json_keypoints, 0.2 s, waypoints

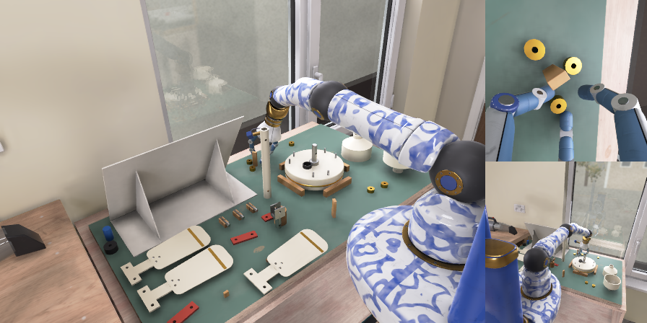R 762 -70 45, 28 17 -95, 84 -51 16, 35, tips 0 -25 147, 23 13 147, -22 13 147. Base. Camera -172 625 733, 72 -47 -52, -58 -81 -8
{"arm": {"points": [727.8, -89.7, 158.0, 738.1, -55.7, 40.0, 784.9, -84.1, 49.0], "thumb": [0.0, -25.4, 146.6], "index": [22.6, 12.9, 146.8], "middle": [-22.3, 13.1, 146.7]}, "base": [0.0, 0.0, 0.000]}

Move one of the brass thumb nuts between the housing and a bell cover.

{"arm": {"points": [727.9, -90.2, 156.9, 742.7, -58.9, 39.7, 780.8, -82.0, 47.1], "thumb": [0.0, -20.7, 146.5], "index": [17.9, 10.0, 146.8], "middle": [-17.6, 10.2, 146.7]}, "base": [0.1, 0.0, 0.000]}
